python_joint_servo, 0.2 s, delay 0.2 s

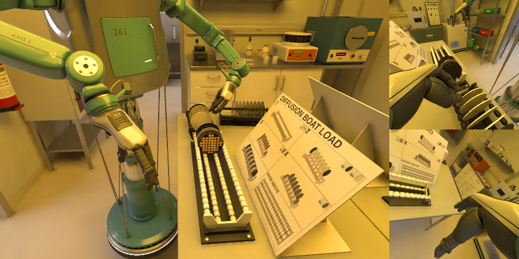R joints 85 56 -113 106 36 -48 78, 487 -274 212, 0 0 -100, 100 0 0, 96, tips 15 -12 123, 21 106 124, 4 106 125. L joints 21 58 -48 92 106 -56 -30, 309 242 136, -49 -34 -80, -68 73 11, 6, tips 15 -36 124, 21 -57 125, 4 -58 125. Torso joints 518. Base. Camera 818 -456 517, -57 65 -50, 75 66 1
right.servo_j([1.477, 0.970, -1.979, 1.858, 0.632, -0.843, 1.369])
right.gripper.move(0.096)
right.move_thumb(0.015, -0.012, 0.123)
right.move_index(0.021, 0.106, 0.124)
right.move_middle(0.004, 0.106, 0.125)
left.servo_j([0.366, 1.017, -0.846, 1.602, 1.855, -0.976, -0.525])
left.gripper.move(0.006)
left.move_thumb(0.015, -0.036, 0.124)
left.move_index(0.021, -0.057, 0.125)
left.move_middle(0.004, -0.058, 0.125)
torso.move(0.518)
base.move(0.000, 0.000, 0.000)

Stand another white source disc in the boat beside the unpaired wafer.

left.servo_j([0.329, 0.976, -0.867, 1.584, 1.820, -0.926, -0.540])
left.move_thumb(0.015, -0.035, 0.124)
left.move_middle(0.004, -0.057, 0.125)
